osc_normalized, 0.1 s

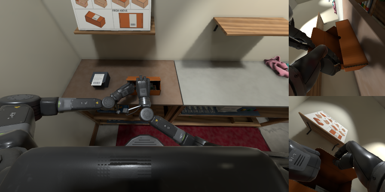R 452 33 956, 91 10 -41, 41 5 91, 0, tips 15 37 124, 20 52 125, 5 50 125, -13 49 122, -28 52 109. L 491 107 857, 92 3 -40, -12 97 -21, 2, tips 13 -31 124, 21 -47 124, 2 -49 125, -13 -51 124, -28 -52 109. Base. Head 0 58. Camera 66 1 1410, 52 0 -86, 0 -100 0

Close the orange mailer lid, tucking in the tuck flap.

[0.000, 0.000, 0.000, 0.000, 0.000, 0.000, 1.00, 0.000, 0.000, 0.000, 0.000, 0.000, 0.000, 0.000, 0.000, 0.000, 0.000, 0.000, 0.000, 0.000, 0.000, 0.000, -0.001, 0.004, 0.000, -0.012, 0.006, 0.002, 0.96, 0.000, 0.000, 0.000, 0.000, 0.000, 0.000, 0.000, 0.000, 0.000, 0.000, 0.000, 0.000, 0.000, 0.000, 0.000, 0.000, 0.000, 0.000, 0.000, 0.000]
